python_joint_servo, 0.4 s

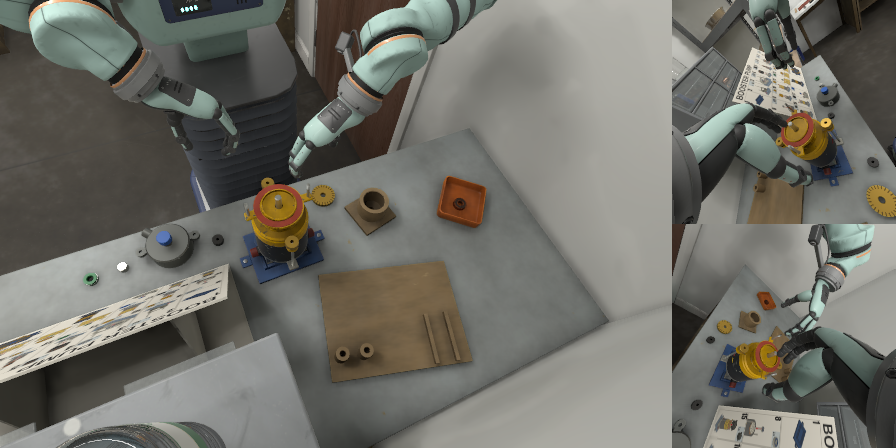R joints 148 69 -131 128 121 -25 5, 421 -98 307, 13 -5 -99, 40 92 1, 41, tips 12 13 104, 20 66 105, 5 66 106. L joints 93 61 -72 108 123 -61 13, 466 56 268, -10 -5 -99, -35 93 -1, 70, tips 13 2 105, 19 -81 106, 5 -80 105. Torso joints 229. Base. Camera 803 -100 760, -38 25 -89, 40 91 8
right.servo_j([2.579, 1.200, -2.287, 2.228, 2.107, -0.434, 0.081])
right.gripper.move(0.041)
right.move_thumb(0.012, 0.013, 0.104)
right.move_index(0.020, 0.066, 0.105)
right.move_middle(0.005, 0.066, 0.106)
left.servo_j([1.628, 1.069, -1.263, 1.878, 2.150, -1.062, 0.221])
left.gripper.move(0.070)
left.move_thumb(0.013, 0.002, 0.105)
left.move_index(0.019, -0.081, 0.106)
left.move_middle(0.005, -0.080, 0.105)
torso.move(0.229)
base.move(0.000, 0.000, 0.000)

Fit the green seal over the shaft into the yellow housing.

right.servo_j([2.473, 1.611, -2.171, 2.286, 2.040, -0.782, 0.235])
right.gripper.move(0.042)
left.servo_j([1.582, 1.260, -1.363, 2.207, 1.733, -0.903, 0.651])
